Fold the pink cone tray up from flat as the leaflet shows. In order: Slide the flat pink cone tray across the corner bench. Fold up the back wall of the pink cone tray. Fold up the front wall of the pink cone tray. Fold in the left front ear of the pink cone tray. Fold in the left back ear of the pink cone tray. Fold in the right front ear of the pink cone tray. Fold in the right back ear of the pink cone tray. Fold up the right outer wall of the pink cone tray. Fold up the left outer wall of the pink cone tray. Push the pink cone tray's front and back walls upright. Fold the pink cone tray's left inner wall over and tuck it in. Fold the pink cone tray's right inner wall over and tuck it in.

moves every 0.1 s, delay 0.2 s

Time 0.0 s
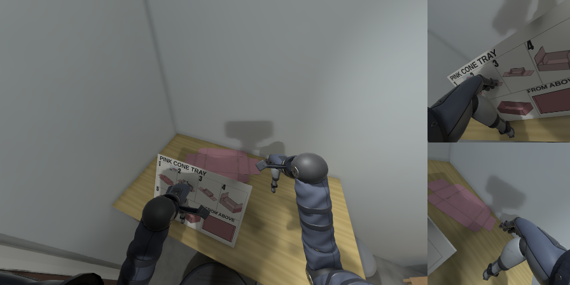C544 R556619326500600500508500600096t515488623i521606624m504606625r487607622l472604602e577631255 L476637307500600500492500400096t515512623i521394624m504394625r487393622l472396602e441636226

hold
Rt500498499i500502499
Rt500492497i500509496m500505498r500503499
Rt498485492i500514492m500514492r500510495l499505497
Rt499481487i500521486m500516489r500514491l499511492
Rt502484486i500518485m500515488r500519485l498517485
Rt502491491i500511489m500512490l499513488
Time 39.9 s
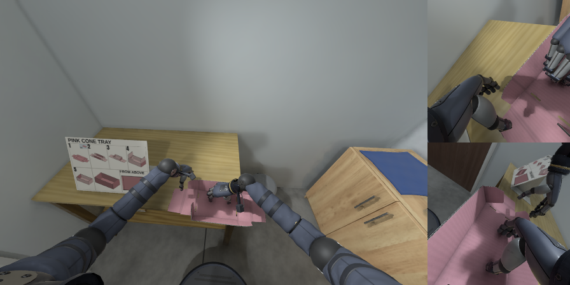C544 R509682328499600501402499518075t515501625i521591626m504591625r488592622l472594607e582626265 L466673348492597478465477409077t515499625i521407625m504408625r488406622l472405607e414623273

Rt500502500 L499502469497502501500
L505500470499503500500
L513498474500503500500
L521498482501504500500
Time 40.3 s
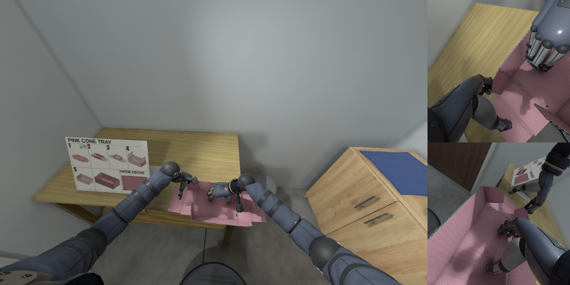C544 R509682328500600501402499518075t515501625i520591626m504590625r488592622l472594607e582626265 L465675336487594469465466413077t515499625i521406625m504408625r488406622l472405607e411624267

L527498490501504499500i501501501
L529499501503503498500i501501501
L528500510505504497500
L523502519508504496500
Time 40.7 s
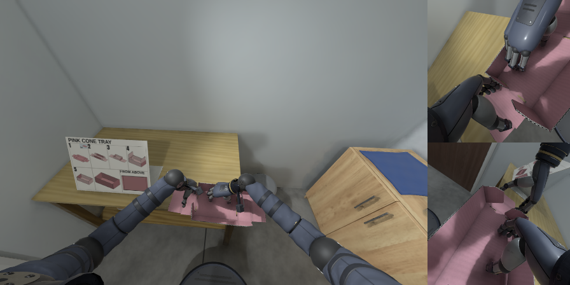C544 R509682328499600501402499518075t514501624i520591626m504591625r488592622l472594607e582626265 L475674329487595471460468414077t515499625i521407626m504408625r488406622l472405607e416627266

L515503521508503496500
L492499505503502498500t500496500m501500500
R502507498 L468493488498501501500t500490501i500503500m501501500
R502497498 L457485486499500501500t501486500i499506500m500503500
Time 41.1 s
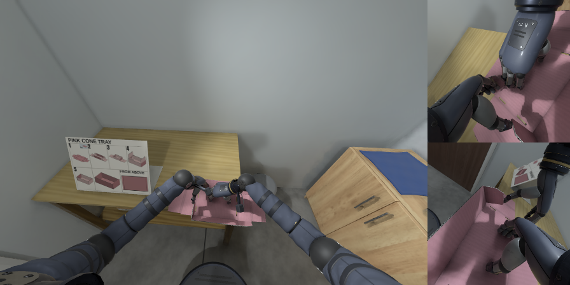C544 R509682328499600501402499518075t515501624i520591626m504591625r488592622l472594607e582626265 L483674335490598481454479414076t515499625i521408626m504409625r488406622l472405607e417627267

R502485499 L459478493502501499500t500504499i500499499m500499500
R501474501500503501500t500499500i501501500 L479477497502507497500
R501471500501506501500 L500479497501514497500m500497500
R503472498502510502500 L511482497502518497500i500498500
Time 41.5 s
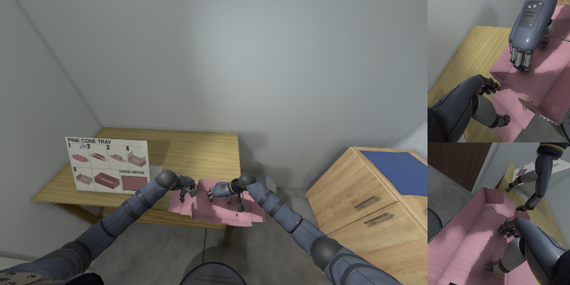C544 R510677328500600500402500518074t515503625i520591626m504592626r488592622l472594607e584625265 L466666330490598483452480414068t515493625i521411626m504409625r488406622l472405607e403621261

R505473498503515503500 L515484498502518497500t500501500
R508475494504517504500 L517488499501517497500
R512479490504517504500 L519492499501517497500
R517485487503516504500 L521496499502518497500
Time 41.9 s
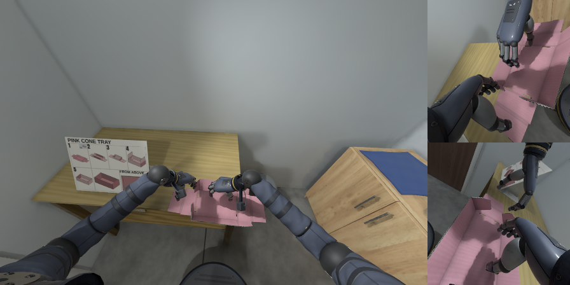C544 R511665327497600504407495536075t514502625i521592626m504592626r488592622l472594607e589626258 L471659330491599488431485430077t515499624i521407625m504407625r488406622l472405607e401618266

R521491484503516503500 L522498499502518497500
R523495483504517503500 L523500499502517497500
R523497482504517503500 L522501500502517496500
R522498482504517503500 L521503500501517496500
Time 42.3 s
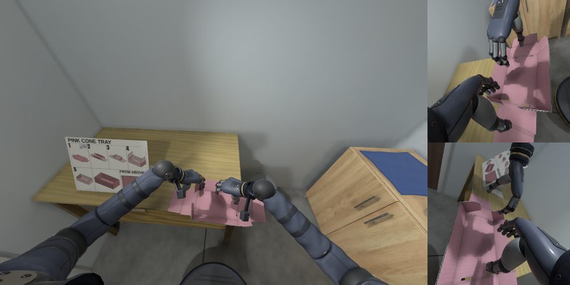C544 R519659321493599511420488558075t514502625i521592626m504592626r488592622l472594607e595628242 L481657329492599493413490451077t515499624i521407625m504407625r488406622l472405607e405618271

R522498483504516504500 L521505500501518497500
R522500482503516504500 L519508500502518497500
R521502481503517503500 L517511500502517497500
R518506481504517503500 L513515499502517497500
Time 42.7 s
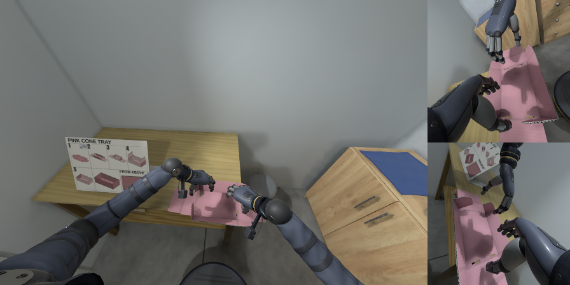C544 R529658314491598520438479576075t515502625i521592626m504592626r488592622l472594607e598627222 L490659330496600497403495476077t515499624i521407625m504407625r488406622l472405607e410618277

R514512482504517503500 L508519499502516496500
R508518483504517503500 L505521500501510498500
R504523485503517503500 L503522500
R501526487503517503500 L502522500
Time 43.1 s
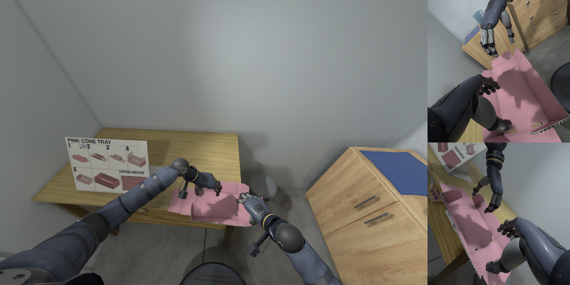C544 R537661306491596527461472588076t515502625i521592626m504592626r488592622l472594607e588626200 L495666330500600500400500500077t515499624i521407625m504407625r488406622l472405607e414619279

R499526489503515502500 L501521499
R498516493502509501500 L500512499
L500504500
R500501500
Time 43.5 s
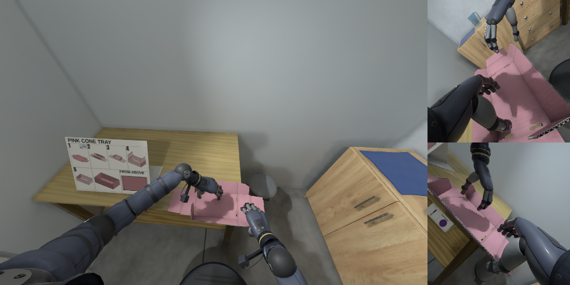C544 R537672301494594533484466593076t515502625i521592626m504592626r488592622l472594607e568624186 L496675330500600500400500501077t515499624i521407625m504407625r488406622l472405607e417621278

R500501500500500500500
R500500500
L499501500
L501511500
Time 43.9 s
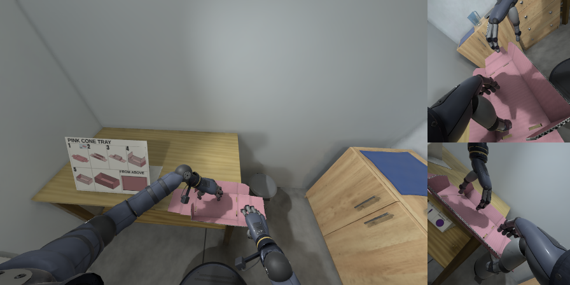C544 R537672300495594534485466593076t515502625i521592626m504592626r488592622l472594607e567624186 L496676329500600500400500501077t515499624i521407625m504407625r488406622l472405607e416621278

L504519500
Re512500504 L504514500
R500500500e527500509 L501505500
Re534500512
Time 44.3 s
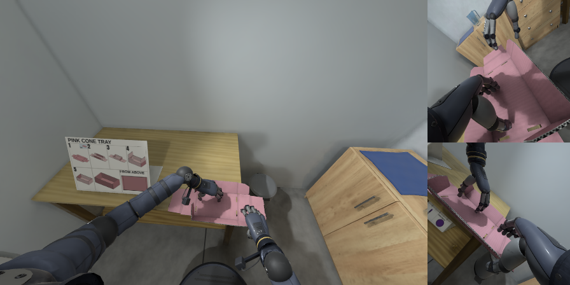C544 R537672300495594534485466593076t515502625i521592626m504592626r488592622l472594607e570624187 L498681330500600500400500501077t515499624i521407625m504407625r488406622l472405607e419622277

Re535499515
Re535498518
Re535497520
Re535496523
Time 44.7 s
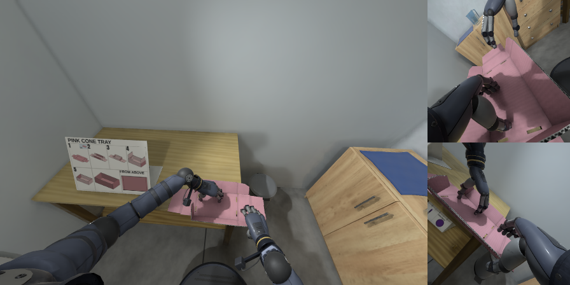C544 R537672300495594534485466593076t515502625i521592626m504592626r488592622l472594607e584624193 L497681330500600500400500501077t515499624i521407625m504407625r488406622l472405607e419622277

Re535495527
R499500500e533494530
R501503509e524497531 L500503500
R504510524e509504530 L500508500
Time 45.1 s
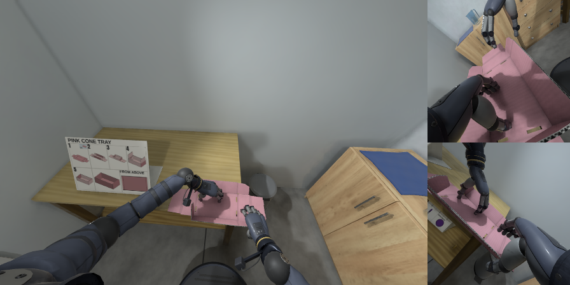C544 R537672300495594534485466593076t515502625i521592626m504592626r488592622l472594607e599622205 L497681330500600500400500501077t515499624i521407625m504407625r488406622l472405607e419622277

R504510534e500508530 L499511500
R503505537e498508530
R499500536500501500500e494508528
R491498533t501501500e488510526 Lm499498501
